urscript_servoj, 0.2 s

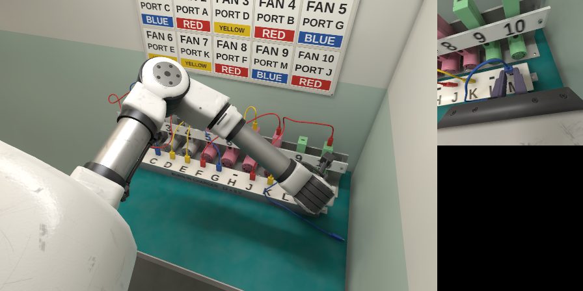R joints -11 108 118 110 129 71 64, 770 -267 75, 71 4 -70, 4 -100 -1, 16. Torso joints 644. Base. Camera 186 -261 691, 69 31 -65, 40 -92 -1
servoj([-0.1860, 1.8834, 2.0680, 1.9170, 2.2583, 1.2430, 1.1157])
rq_move(219)
set_torso([0.644])
set_base([0.000, 0.000, 0.0000])

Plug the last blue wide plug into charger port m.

servoj([-0.1831, 1.8762, 2.0741, 1.9134, 2.2689, 1.2365, 1.1172])
rq_move(255)
